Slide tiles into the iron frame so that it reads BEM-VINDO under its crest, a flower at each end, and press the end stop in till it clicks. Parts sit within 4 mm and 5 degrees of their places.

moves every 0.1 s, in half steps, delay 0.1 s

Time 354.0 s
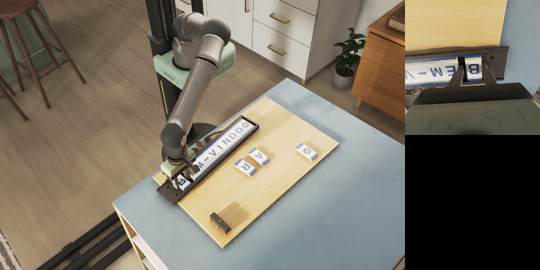C549 R461769433500600500431500428043e496675509

hold
R504476501500496500510
R516454503500486500500
R548454513500468498500
R580468520500450500500e535468536
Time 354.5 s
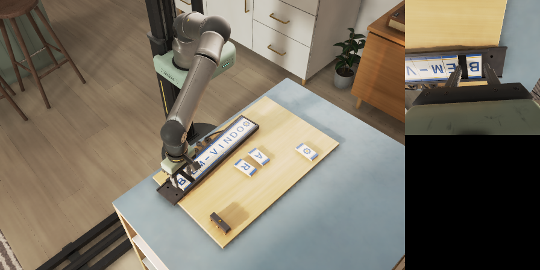C549 R462764433500600500434500425053e496672511

R597482526500436500500e541472538
R603494527500428500500
R601500525500422500500
R603500525500418500500
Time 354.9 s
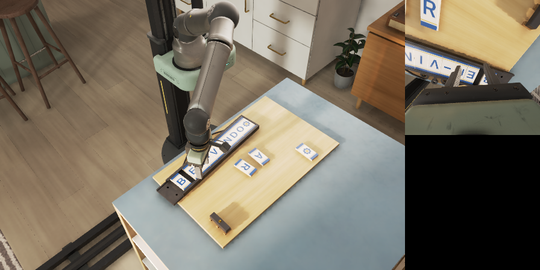C549 R482759438500600500475500403053e504665519

R603498525500414500500
R603498527500410500500
R603500527502408500500
R603500527502406500500
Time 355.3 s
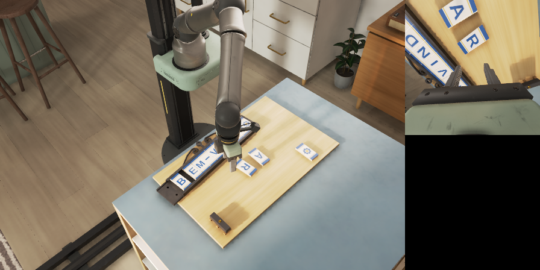C549 R505759444500600499539499408053e509661525

R601502525500406500500
R601500525500408500500
R603500525500410500500
R603500525500412498500
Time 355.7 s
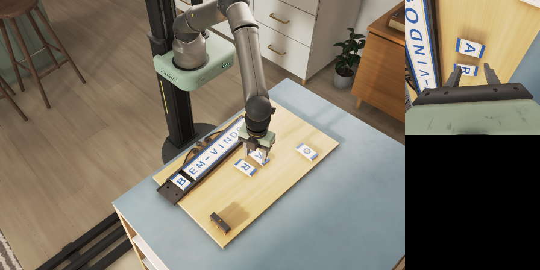C549 R527759449500600500590500457053e512660529

R603500527500414498500
R603500527500418500500
R605502527500426500500
R599504524500432500500
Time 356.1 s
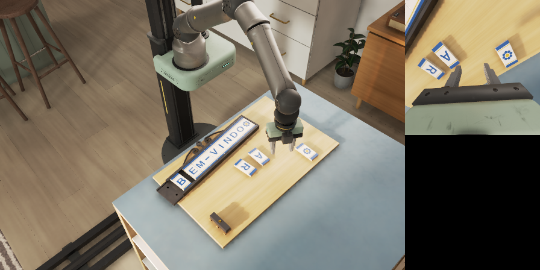C549 R550759455500600500598500521053e517663530

R585510521500446500500e534532504
R568514517500462500500
R541518511500476500500
R516520503500488498500
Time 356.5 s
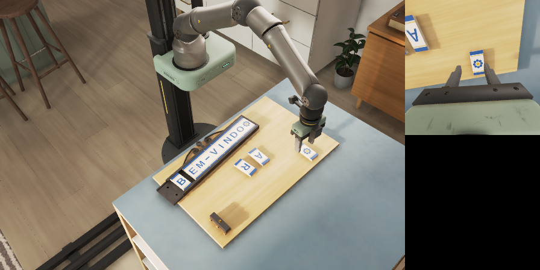C549 R569761459499600500581500559053e524670530

R504512501
R500506500
hold
hold
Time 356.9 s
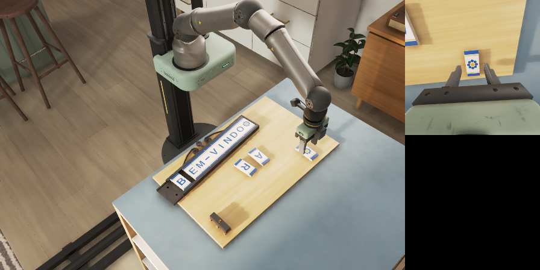C549 R572764460500600500577500563053e524671529

R498518500
R500534500
R502532500
R500518500
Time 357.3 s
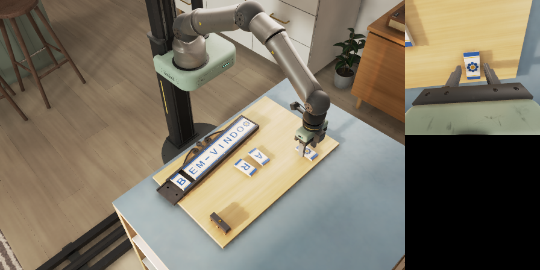C549 R571769460500600500578500563053e525673529

hold
hold
R502500502500500500472
hold
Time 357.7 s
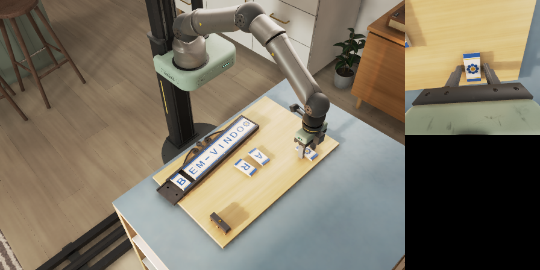C549 R571770460500600500578500563053e525674528

R500500500
hold
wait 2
R498476500
R490450498
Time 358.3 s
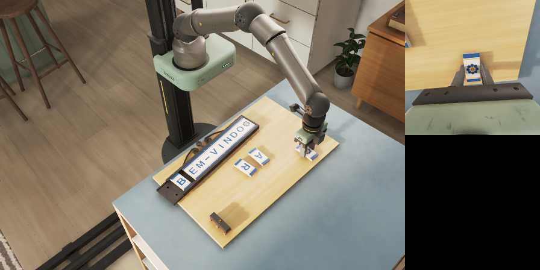C549 R571770460500600500578500563035e525674528

R464438496500498500500
R434444493
R412460491500496500500
R400480490
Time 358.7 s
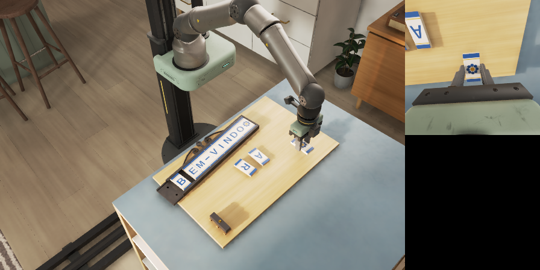C549 R564759459500600500577500564035e520665530

R395494491500496502500
R395498491500496502500
R395500491500496500500
R394500489502496500500
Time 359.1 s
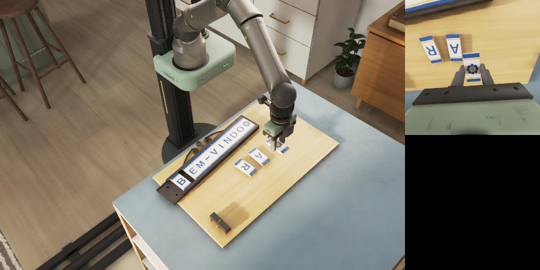C549 R541756457500600500575500566035e509656531

R394500489502494500500
R396500489
R393500491500496500500
R393500491500496500500
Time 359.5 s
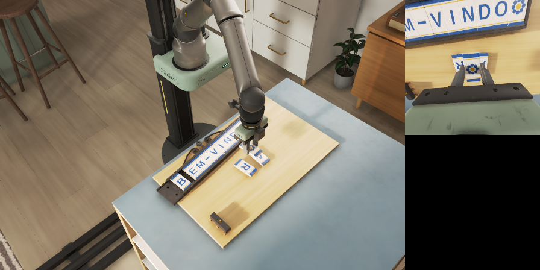C549 R518756455500600500572500569035e498651530

R395502491500496502500
R398502489500496502500
R408510490
R426520494500498500500
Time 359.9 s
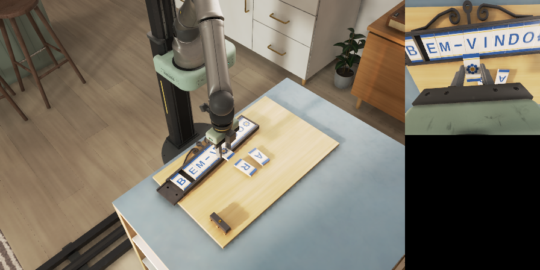C549 R495757453500600500570500571035e487648528

R458516497
hold
hold
hold
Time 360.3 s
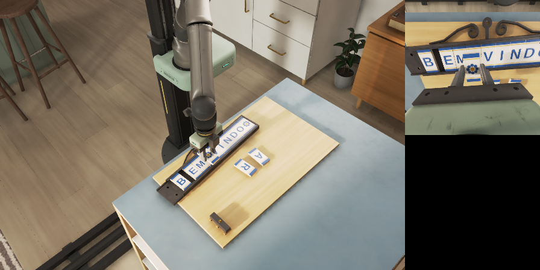C549 R484759452500600500569500572035e483648526

B500499500
B500492500
B499479500
B499464499
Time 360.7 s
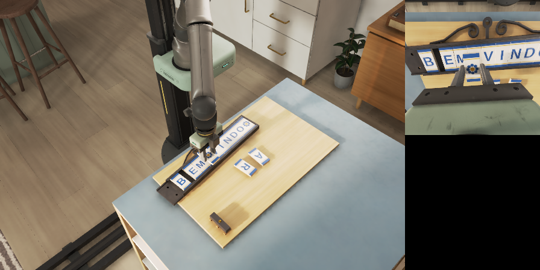C549 R484759452500600500569500572035e482648525

R496500499 B500452499
B500444500
B500441500
B500444499
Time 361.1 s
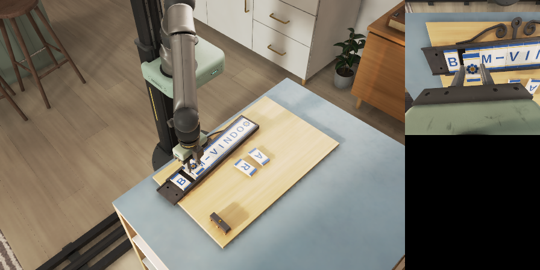C549 R469759439500600500570500572035e467648513

B499450499
B499460500
B500473500
B500488500
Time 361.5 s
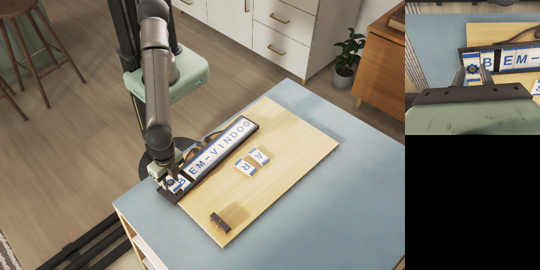C549 R451759424500600500570500572035e450648498

hold
hold
hold
hold
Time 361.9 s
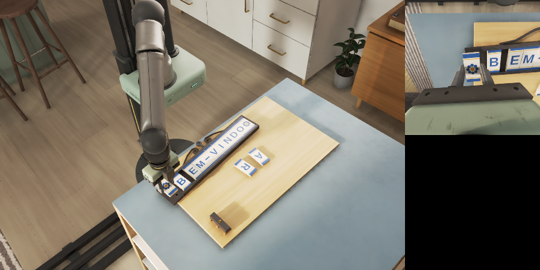C549 R450759422500600500570500572035e448648496

hold
R506522501
R510542502
R508538500
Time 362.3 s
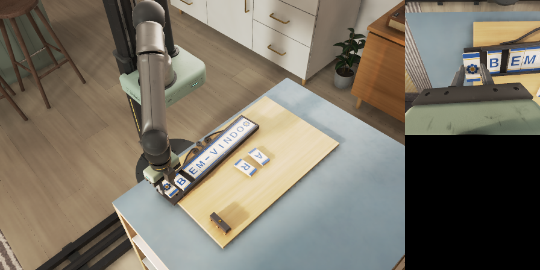C549 R450763422500600500570500572035e448649495

R502520500
hold
R500502500
hold
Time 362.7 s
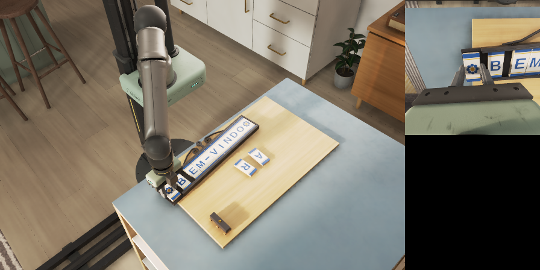C549 R451767422500600500570500572035e449652493

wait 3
R502500502
hold
R502498500
hold
hold
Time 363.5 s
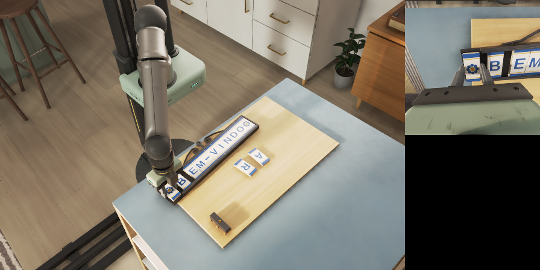C549 R451767423500600500570500572035e449651493

R500508500
R500516500500498500510
R500512500500498500508
hold
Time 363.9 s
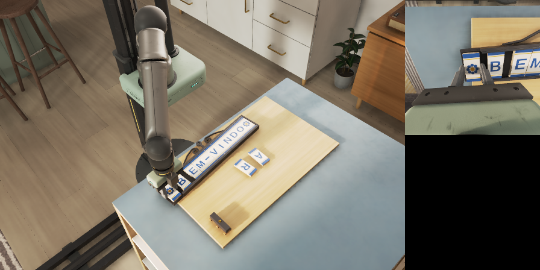C549 R451768422500600500569500572043e449652493

hold
hold
R508500510
R518500518
